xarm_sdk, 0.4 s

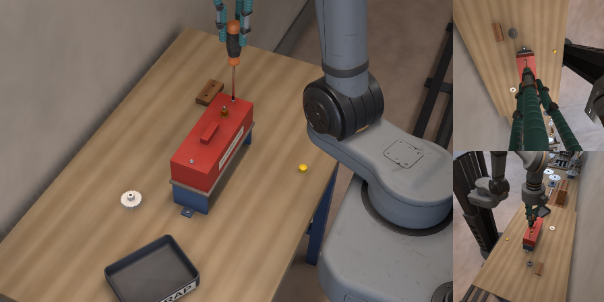R 468 -208 314, 0 0 -100, -82 -58 -1, 31. Base. Camera 70 694 1059, 28 -61 -74, -91 -42 0
arm.set_servo_cartesian([468.4, -208.2, 314.0, -179.7, 0.0, -54.8])
arm.set_gripper_position(206)
base.move(0.0, 0.0, 0.0)

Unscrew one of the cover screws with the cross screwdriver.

arm.set_servo_cartesian([470.2, -206.9, 312.0, -180.2, -0.2, 0.7])
arm.set_gripper_position(131)
